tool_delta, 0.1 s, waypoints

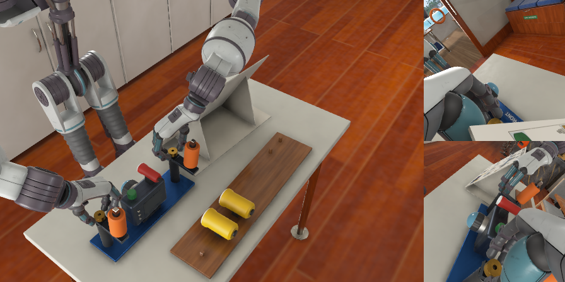R -305 925 667, 1 100 -1, 70 0 71, 29, tips 20 33 153, 34 82 154, 8 82 154. L -125 925 907, 0 100 1, 86 -1 51, 26, tips 22 -34 152, 34 -80 153, 8 -81 153. Base. Camera 1080, 0 70 71, 100 0 0

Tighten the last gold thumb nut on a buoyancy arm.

R500500500500501412501t501500500i500501500m501501501 L500500500501499412499t500499500i500500500m501499500 B500500500
